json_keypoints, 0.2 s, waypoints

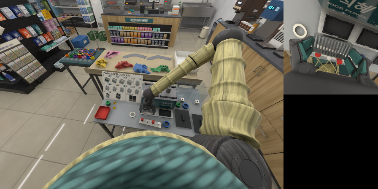R 498 -223 113, 0 1 -100, -49 -87 -1, 99. Base. Head -21 50. Camera 122 -28 852, 60 -23 -77, -35 -94 0
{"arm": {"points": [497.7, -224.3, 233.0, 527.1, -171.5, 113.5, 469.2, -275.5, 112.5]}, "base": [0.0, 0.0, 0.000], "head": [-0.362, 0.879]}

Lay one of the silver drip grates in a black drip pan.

{"arm": {"points": [483.4, -277.0, 223.5, 509.8, -230.1, 103.4, 457.3, -324.2, 103.5]}, "head": [-0.360, 0.880]}
